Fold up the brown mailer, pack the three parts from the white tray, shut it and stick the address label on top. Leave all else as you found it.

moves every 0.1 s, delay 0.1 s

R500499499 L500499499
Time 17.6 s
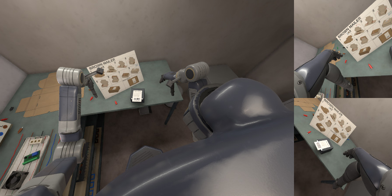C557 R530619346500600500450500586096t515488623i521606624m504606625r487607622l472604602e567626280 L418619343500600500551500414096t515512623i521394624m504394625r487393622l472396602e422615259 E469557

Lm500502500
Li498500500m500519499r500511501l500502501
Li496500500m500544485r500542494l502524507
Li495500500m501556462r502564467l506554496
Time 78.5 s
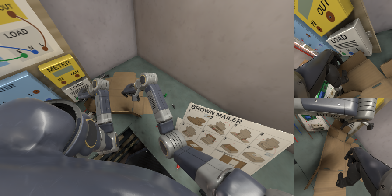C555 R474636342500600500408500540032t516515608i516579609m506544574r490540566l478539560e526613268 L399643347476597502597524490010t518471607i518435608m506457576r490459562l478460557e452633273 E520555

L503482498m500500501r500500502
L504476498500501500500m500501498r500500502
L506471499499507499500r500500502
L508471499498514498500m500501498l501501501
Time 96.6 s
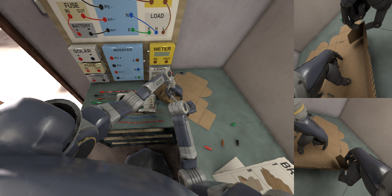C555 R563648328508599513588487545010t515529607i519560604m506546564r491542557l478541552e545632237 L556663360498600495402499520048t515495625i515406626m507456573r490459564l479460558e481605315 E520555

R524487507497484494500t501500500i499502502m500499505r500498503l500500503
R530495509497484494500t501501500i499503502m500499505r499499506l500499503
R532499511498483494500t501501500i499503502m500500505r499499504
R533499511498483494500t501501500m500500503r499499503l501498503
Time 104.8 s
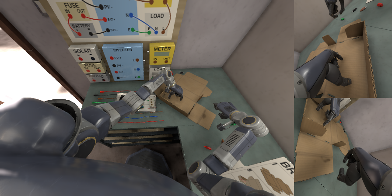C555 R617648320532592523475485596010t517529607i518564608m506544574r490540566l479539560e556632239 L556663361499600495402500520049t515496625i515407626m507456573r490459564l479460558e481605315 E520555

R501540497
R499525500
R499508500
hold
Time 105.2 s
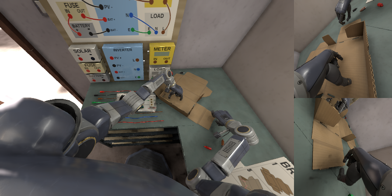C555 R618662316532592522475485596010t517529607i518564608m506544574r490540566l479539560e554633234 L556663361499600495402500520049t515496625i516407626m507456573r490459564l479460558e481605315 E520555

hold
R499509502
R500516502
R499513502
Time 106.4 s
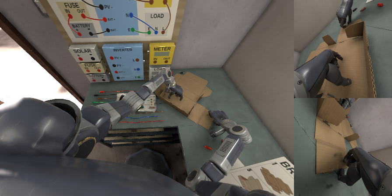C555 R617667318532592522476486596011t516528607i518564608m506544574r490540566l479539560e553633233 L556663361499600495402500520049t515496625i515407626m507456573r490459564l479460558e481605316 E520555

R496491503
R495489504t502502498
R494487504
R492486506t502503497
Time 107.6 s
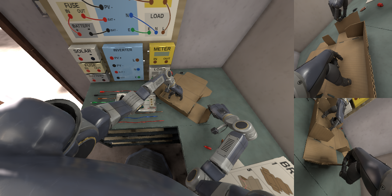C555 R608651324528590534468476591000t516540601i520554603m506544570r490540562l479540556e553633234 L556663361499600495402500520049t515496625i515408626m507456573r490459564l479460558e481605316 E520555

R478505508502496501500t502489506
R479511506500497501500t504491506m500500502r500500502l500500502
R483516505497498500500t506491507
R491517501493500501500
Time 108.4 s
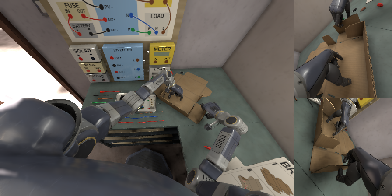C555 R600655327524594524469484594012t521526609i518562608m507543571r490540566l479539560e553633234 L556663361499600495402500520049t515496625i515407626m507456573r490459564l479460558e482605316 E520555

Rm499501504
Rt498504498
Rm499501505
Rt500500499i500496500
Rt500499499i500495500m500500503
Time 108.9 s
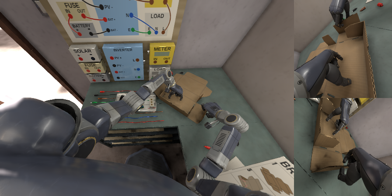C555 R601655326523595521471486595007t517531607i518563608m506543572r490540566l479539560e554633236 L556663361499600495402500520049t515496625i515407626m507456573r490459564l479460558e482605316 E520555

hold
Ri501495500
Ri501495500
Ri501495500
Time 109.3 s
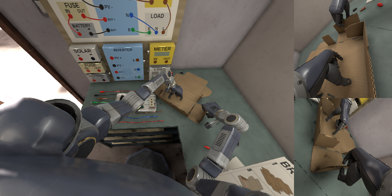C555 R601655326523595521471486595006t517529606i519557608m506543571r490540566l479539560e554633236 L556663361499600495402500520049t515496625i515407626m507456573r490459564l479460558e482605316 E520555

Ri500495499
Rt501503499i500498498m500501503l500500499
Rt501510496i501493495m500501501r500500498l500500498
Rt502517492i503487491m500501498r500500497l501500497
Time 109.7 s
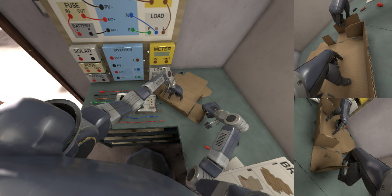C555 R601655326523595521471486595003t517530606i519553607m506543571r490540566l479539560e554633236 L556663361499600495402500520049t515496625i515407626m507456573r490459564l479460558e482605316 E520555

Rt503521489i504484489m500500497
Rm500500497r500500497l501501497
R499503502499500499500t504520488i503484489m500500497r500500497
R498495503497497496500i504484489m500500497l500500498
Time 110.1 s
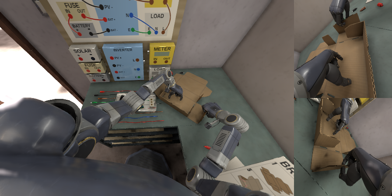C555 R601655326523595521471487595000t515534607i520551606m506544568r490540562l479540556e554633236 L556663361499600495402500520049t515496625i515407626m507456573r490459564l479460558e482605316 E520555

R497486504494495493500m500500497r500500497l500500498
R494481507494494493500t506519487m500500497l500500498 L494515497
R491482508495494493500
R490482509495494493500t507520486i503486491m500501498r500501498l500501498e501496517
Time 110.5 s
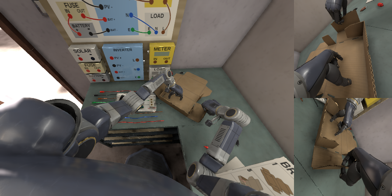C555 R599650327531594515463497593000t514534608i520549605m506544564r491540559l479540554e555632239 L556663361499600495402500520049t515496625i515407626m507456573r490459564l479460558e481605315 E520555

R488482510495494494500
R481481517493493492500
R472480524490491490500t507520485i503487490r499501499l500501499
R466485529489490489500
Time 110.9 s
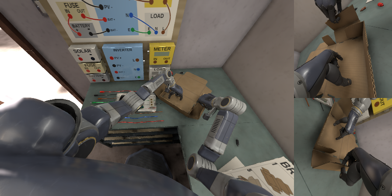C555 R593642332540591509453512588000t514534608i520548606m506545563r491541557l479541552e556630247 L556663361499600495402500519050t515497625i515407626m507456573r490459564l479460558e481605315 E520555

R469493528490490491500
R493497508496490499500r500501499
R520499486503489508500
R532503476507489512500
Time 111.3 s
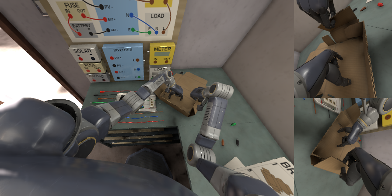C555 R586639338545589507441524577000t514534608i520549606m506545563r490542557l478542551e558626258 L556663360499600495402500519050t515496625i515406626m507456573r490459564l479460558e482605315 E520555

R531507476508489512500
R527510479508489511500
R522511483508491509500
R514506490505495505500
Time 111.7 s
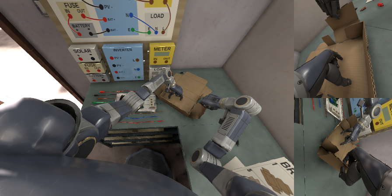C555 R597642328527593524426504567000t517535607i520549605m506545563r490542556l478542551e561628252 L556663361499600495402500519050t515497625i515407626m507456573r490459564l479460558e481605315 E520555

hold
hold
hold
L494509497
R502499500 L494504496
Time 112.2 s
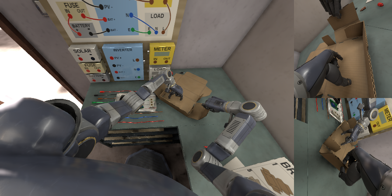C555 R599644327523593527424500565000t517535607i520549605m506545563r490542556l478542551e562628251 L556663361499600495402500520050t515496625i515406626m507456573r490459564l479460558e481605315 E520555

R504499496 L497502493
R505499491 L501500490
R508498486 L504494485t501500500i501504500m500500499
R510498484500500500500 L508488483t501490500i500511500m500500498r500500498l500500499
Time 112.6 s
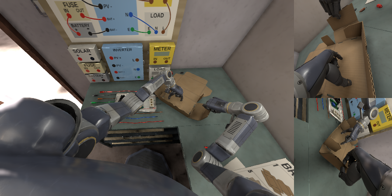C555 R600644324523593527424500565000t517535607i520549605m506545563r490542556l478542551e562628249 L556663357498600494402500520054t514499625i515405626m507456573r490459564l479460558e480607312 E520555

R513500489500498500500t504517487i502488493r500501499l500500499 L511488489499496500500t501477499i501522500m500500497r500500497l500500498
R519500496500496500500t504513491i502492496m500500499 L514492494499491500500t502465496i502533497m500500497
R524500498499494500500t504509493i501496498l500501499 L518496492500491500500t500507499i500493499m500500503r500500502l500500502
R529500498499493499500t502507494 L521499487500493500500r500501503l500501503
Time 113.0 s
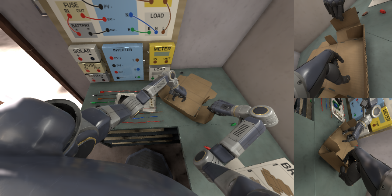C555 R607643320522593528422500563000t518536606i520549607m506545563r490543556l478542551e565628251 L561658353499600493401500513023t516480624i516426626m507456570r490459562l479460556e481609311 E520555

R531499497500493499500t501509494i501493495 L524499484499494499500t499524501e508498497
R529499497500493500500t500506496i500494496 L523499484499494499500r500500502
R524499498500494500500t500509496i500491495l500499500 L519499487500495500500
R518499499500495499500 L515501490500496500500
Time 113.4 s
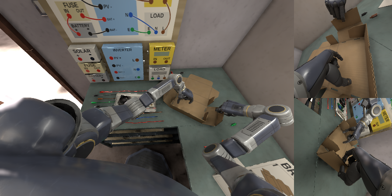C555 R620644319519593530416500554000t520536605i521550607m506545562r490543555l478543550e575622256 L571658347500600491400500503049t515497624i515409625m507456574r490460565l479461559e484609308 E520555

R509499499t501510496 L507505495
Rt500507497i501494497 L501510498
R499499499500500500500t500502499i500498499 L498511499
Rt500499500i500501500 L498510499
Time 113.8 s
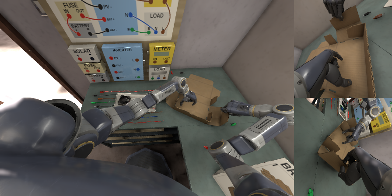C555 R625643319518593531413500550000t519536606i519550607m506545562r490543555l478542550e579620258 L575661344500600491400500499050t515498624i515409625m507456574r490460566l479461559e486609307 E520555

R499495499t501497500i500502500 L499510499
R499490500t501496501i500504500e500497506 L498510499
R499485500t500495501i499504500e501495508 L497511499
R499481501t499492501i498512500m500499505r500498504l500500501 Lt499496500
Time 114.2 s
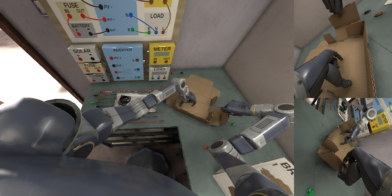C555 R625640319518593531413500550002t519532607i519553608m506545562r490543555l478542550e580618260 L576663345500600492400500499053t515501624i515409625m507456574r490460566l479461559e488608308 E520555

R499477503t498493500m500498507r500499504l501498505 Li499499500
R498475507t499498499m500499506r500498507l501497505 Lt499495500
R497480521499502501500t499503499m500500506r500499504l501498506 Lt499494501
R496487535498503501500i500501500m500500506r500500502 Lt499493501i499498501
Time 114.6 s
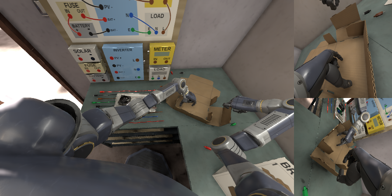C555 R625632321518593531413500550013t518525607i518563608m506543568r490541560l478540554e582616263 L577663345501600492400500499053t516501624i516410625m507456574r490460566l479461559e488608308 E520555

R495490543498503501500r500500502l500500503 Lt499493501
R495490544498503501500m500500502
R495491543498504501500m500500501r500500502l500500502 Lt498492501
R496492540499504501500r500500502 Li499497499
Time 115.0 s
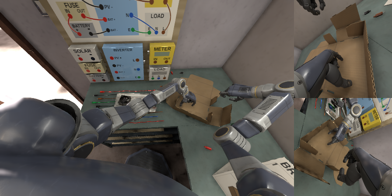C555 R624626338517595527416500554010t517529606i518564608m506543574r490541563l478539558e585607272 L577663345501600491400501499052t516500624i515410626m507456574r490460566l479461559e488609308 E520555

R497495525l501500501 Lt498492501
R499498508r500500502 Lt498491501
Li498497499
Lt497490500
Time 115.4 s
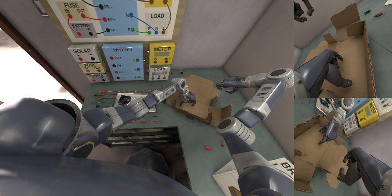C555 R622624349517595525418500557009t517529606i518564608m506543574r490541565l479539560e586601277 L577663345500600491400500499052t516500624i515409626m507456574r490460566l479461559e488608307 E520555

hold
hold
R501501501 L497511499t498490500
Lt498489501
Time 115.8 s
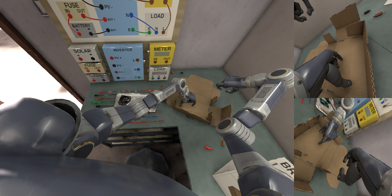C555 R623624349517595525418500557009t517529606i518564608m506543574r490541566l479539560e586601277 L576663345500600491400500499052t515499624i515408625m507456574r490460566l479461559e488608308 E520555

R501500500
hold
Lt498489501
Lt498488500
Rt500499501i499501502
Rt501493509i498509511
Rt502481517i497525517 Li500499500
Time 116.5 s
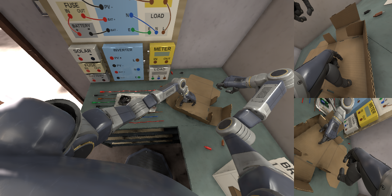C555 R623624349518595525418500557010t517529607i517565609m506543574r490541566l479539560e586601277 L576663345500600491400500499052t515499624i515408625m507456574r490460566l479461559e488608308 E520555

Rt501467517i497533514
Rt500468509i500528506 Lt498487501i500500501
Rt497476501
Rt496489498i501507498 Li499500500
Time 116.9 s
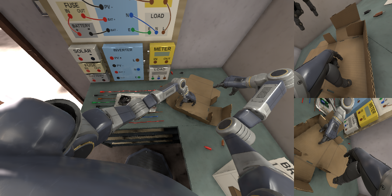C555 R623624349518595525418500557062t519495625i514601625m506543574r490541566l479539560e586601277 L576663345500600492400500499051t515498624i515408626m507456574r490460566l479461559e488609308 E520555

hold
Li499501499
R502511499t500509501i500492500 L497512498t497494501i499496500
R505530497t500516501i500488500 L497514499t497495501i499495500
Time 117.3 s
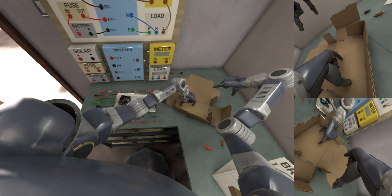C555 R623625349518595526418500557069t515488623i515602625m506543574r490541566l479539560e586601277 L576663345500600492400500499051t515498624i515408625m507456574r490460566l479461559e488608308 E520555

R507542497t500515501i500488500 Li500494500
R506544498t500512500i500489500 Lt497496501i500497500
R503532499t500512500i500487500 Li501500500
R500515499t500513500i500487500 L495514498t497496501
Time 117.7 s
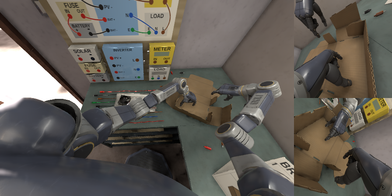C555 R625642348517595525418500557044t515506624i515587625m506543574r490541566l479539560e586605274 L577663345499600492400499499055t515500625i514404626m507456574r490460566l479461559e488608308 E520555

Rt500512500i500488500 Lt498498500
Rt500510500i500488500 Lt500495500i501505501m500500499r500500499l500500499
Rt500509500i500489500 Lt500491501i501510502m500500497r500500497l501500497
Rt500509500i500495500 Lt500488501i501513502
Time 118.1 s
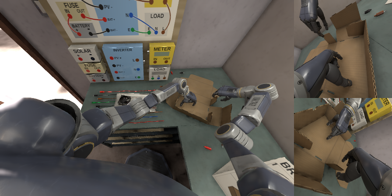C555 R625644348517595525418500557023t515520625i515571625m506543574r490541566l479539560e586606273 L577663345500600492400499499055t515500625i515404626m507456574r490460566l479461559e488608308 E520555

Rt500501500i500498500 Lt500489500i501511501m500500497r500500497l501499497
Rt500508498i501490498m500500499r500500499l500500499 Lt500488501i501511501m500500497r500500497l501499497
Rt500503500i500497500m500501500r500499500l500501500 Lt500486501i501513501m500500497
Rt501509498i501492498m500500499r500500499l500500499 Lt499489501i500510501m500500497r500500497l500500498
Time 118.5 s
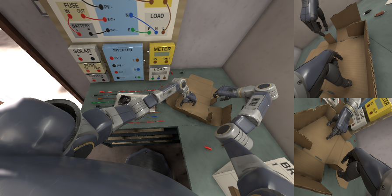C555 R625644348517595525418500557009t515528624i516562624m506543573r490541566l479539559e586606273 L577663345500600492400500499053t516500625i515407626m507456569r491460561l479460555e488608308 E520555

R500505500t501518495i502485495m500500497r500500497l500500498 Lt499492501i500506501m500500497r500500497l500500498
R500514500t499499501i499503501m500500501r500500501l500500501 Lt499494500i500504500m500500497
R500519500t499496501i499505501r500500501l500500501 Lt499495500i500503500m500500497r499499498l500499499
R499517500t500497501i499503501m500500501r500500501l501500500 Li500502500m500499499
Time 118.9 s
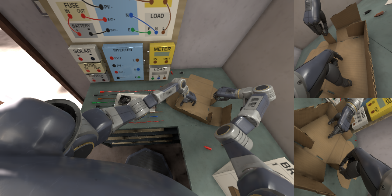C555 R626648348517595525418500557000t515536623i516557624m506543573r490540565l479539559e586606272 L577663345500600492400500499053t516500625i515408626m507456566r491460559l479460553e488608308 E520555

R499511501t500497501i499503501m500500501r500500501l501500500 Lt499497500r499498500
Lt499498500i500501500m500500502r500499502l500500502
Rl500500501 Li500499500m500501503
Rt500504500i500497500 Lt499499501m500501504r500501503l500501503
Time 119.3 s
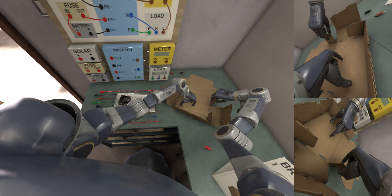C555 R626652348517595525418500557007t515531624i515563625m506543574r490540566l479539559e585607272 L577663345501600492400501499054t516501624i515408626m507456566r490458559l478459553e488608308 E520555

R499500500t500506500i500495500 Lr500501503
Lt499500501i500498500m500500503l501501502
Rt500504500i500495500 Lr500500502l501500502
Rt500504500i500495500 Lm500500502
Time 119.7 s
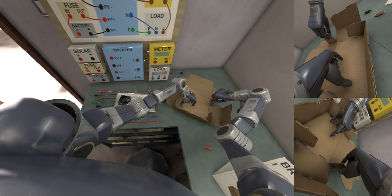C555 R625652348517595525418500557000t515536624i516559626m506543574r490540566l479539560e585607272 L577663345500600492400500499053t515501625i515408626m507456570r490459562l479461556e488608308 E520555

Rt500504500i501495500 Lt499498500i501500500
Rt500504500i501495500 Lt500495500i501503500m500500499r500500499l500500499
Rt500502500i500498500 Lt500493500i501505500m500500497r500500497l500500498
Rt502514494i503485493m500500498r500500498l500500499 Lt499494500i500504500
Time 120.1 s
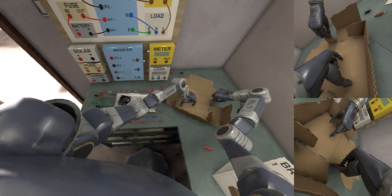C555 R625652348517595525418500557000t515539625i516555626m506543574r490540566l479539560e585607272 L577663345500600492400500499053t516501625i515408626m507456571r490459563l479460557e488608308 E520555

Rt504528486i506472484m500500497r500500497l500500497 Lt499496500i500502500m500500497r500500497l500499498
R499500500500501500500t506538477i508463475 Lt499497500i500501500r500499499
R498500497501501499500t505537479i507465477m500500497r500500497 Lt499498500i500500501m500499500
R496500494503501498500m500500497r500500497l501501497 Li500499500m500500502r500500501l501500501
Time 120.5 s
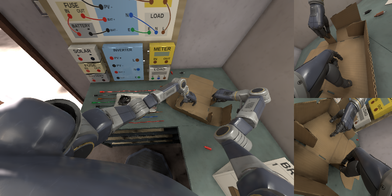C555 R625652347518595526418500558000t515541624i517552625m506544572r491540564l479539557e585607271 L577663345500600492400500499054t516501624i515408625m507456567r490459560l478459554e488608307 E520555

R493500490504501497500m500500497 Lt499499501r500501502l501501502
R491501487504502496500m500500497r500500497 Lm500501503r500501503
R489503485504502496500m500500497r499500497l500500498 Lt499500501i499498500l500501502
R488504484505502496500 Li499498500m500500502r500500502
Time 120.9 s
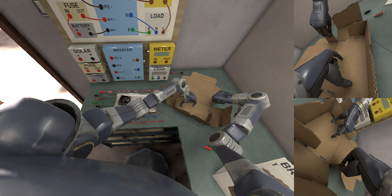C555 R623651344524592532420500560000t514541624i517552625m506544568r491540560l479540554e579615267 L577663345500600492400500499055t516502625i516408626m507457570r490459562l479460556e488608308 E520555

R488506483505502496500t507535479m500500497r500501497l500500498
R487509483505501496500 Li499500500l500500501
R487513484504501497500 Lt500492501i499504501l501500500
R488518484503502497500t508534481i508464477m500501498r499501499l500501499 Lt500490501i499506501m500500497r500500497l501499498
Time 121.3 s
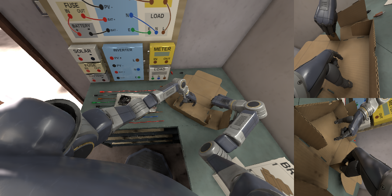C555 R619651338531586540422499562000t513543623i516554625m507544565r490541557l479540552e571623258 L577663345501600492400501500058t515504624i516406626m507456571r490459564l478461558e488608308 E520555

R489522484503502497500t507533481r499501499 Lt500489501i499508501
R491525485502501497500 Lt500486501i500511501m500500497l500500498
R494528488501501497500 Lt500486501i500512501m500500497r500500497l500500498
R496528490500501498500t511527484i509459475m500500499r500502499l500501499 Lt500487501i500511501m500500497l500500498
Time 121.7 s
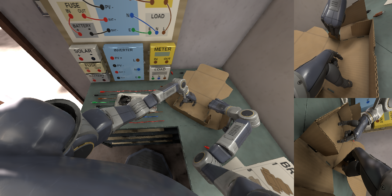C555 R616654335538580546424498564000t508549619i516559626m507545563r490542557l478541552e565629250 L577663345500600492400500500056t515502624i516406626m507456568r490459561l479460555e489608308 E520555

R498528491498501499500 Lt500489501i500508501m500500497r500500497l500499498
R500527493498500499500 Lt500492501i500505500m500500497r500499498l500499498
R502526495 Lt500495501i500503500m500499498
Lt500496501i500501500m500499501r499499500
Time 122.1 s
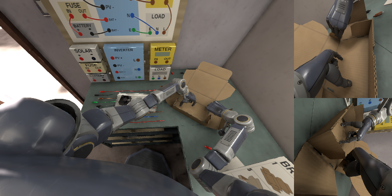C555 R615656333542576550425498566000t506550619i515559627m507545563r490543556l478542551e561631244 L578663346501600492400501499054t515501625i515408626m507456565r490459558l478459553e490608309 E520555

Lt500497500i500500501m500500503r499500502l500500502
Lt500498500i500499500m500501504r500500503l501501503
Rt510519490i507466483 Lt500499500m500501504r500500503l501501503
Rt504507497i502488496 Lt500497501i500501500r500500502
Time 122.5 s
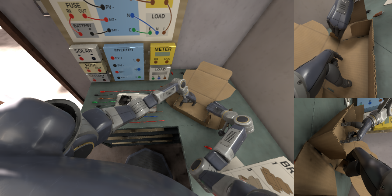C555 R615656333542575551425498566000t506550619i515559627m507545563r490543556l478542551e561631244 L578663346501600492400501499054t515501624i515408626m507456568r490459560l479460554e490608309 E520555

Rt500499500i500501500 Li500501500
Rt501498500i500502500 Lt500498501i500499500l500500501
Rt502498500i500503500 Lt500498500r500500501
Rt501496500i499505500 Lt500496500i500501500
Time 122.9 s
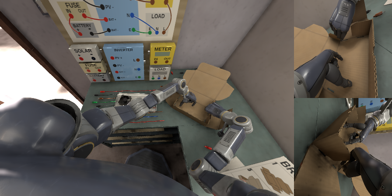C555 R614660332541577549424499565000t505548619i516560626m507546563r490544556l478542551e560631243 L578663346501600492400501499054t515502625i515409626m507457570r490459561l479460556e490608308 E520555

Rt504486503i499506499m500500502r500498504l500498503 Lt500494500i500502500m500500499r500500499l500500499
Rt506485504m500499507r500499503l500499503 Li499500500
Rt507486504i500502499m500499505r500498506l501498506 Lt499494501i499498500
R499500500t505492503m500499507r500499503l501499503 Lt499495501i499497500
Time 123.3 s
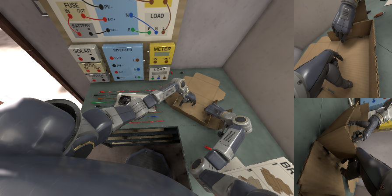C555 R614662331540579547424500565005t510535622i515566626m507544567r490542559l478541553e560631243 L577663345502600492400502499055t516504624i516410626m507457569r490459561l478460555e488609308 E520555

R500497500499500500500t503495502i500499500m500500505r500497504 Lm500500501r500500501l501500501
R500479500497500502500t503496502i500499500m500500505r500498503l500500502 Lt499496500i499496499
R501458501495500505500r500500504e508493521 Lm500500502r500500502l501500502
R501449502494500506500t501499500m499500502r500501503 Lt499497500m500500502
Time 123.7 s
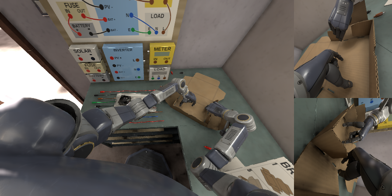C555 R614655331539581545424500565011t514528624i515566625m507544573r490539564l478540557e561631245 L577663345502600492400501500055t516504624i516410626m507457569r490459562l479460556e488609308 E520555

R501452502493500506500l500500502 Lt499497501r500500502
R503464502490500508500 Li499496500m500500502l500500501
R503480504488500510500
R502506504489500509500l501499501
